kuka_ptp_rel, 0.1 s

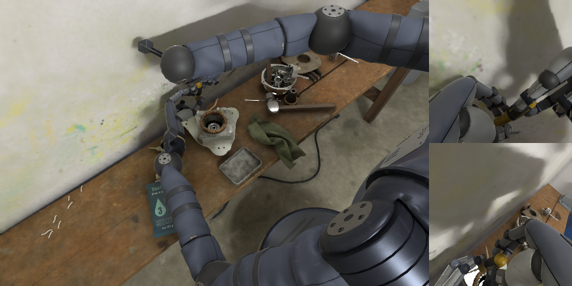R joints 85 -20 -91 45 54 -110 136, 593 88 191, 15 1 -99, 29 -96 3, 14, tips 16 32 124, 24 62 126, 6 60 125, -10 43 56, -22 42 51. L joints 20 28 -27 81 130 -31 -15, 601 94 147, 7 -100 -6, -99 -6 -14, 14, tips 15 -32 124, 24 -61 126, 6 -62 125, -10 -40 63, -21 -39 57. Torso joints 624. Base. Camera 137 405 783, 41 -33 -85, -66 -75 -3

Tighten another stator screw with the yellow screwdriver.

R: GRIP(0.3)
R: SET_thumb({thumb_x -0.5, thumb_y -4.6, thumb_z 1.0})
R: SET_index({index_x 0.5, index_y 3.0, index_z 1.0})
R: SET_middle({middle_x 0.0, middle_y 2.0, middle_z 0.5})
L: GRIP(0.0)
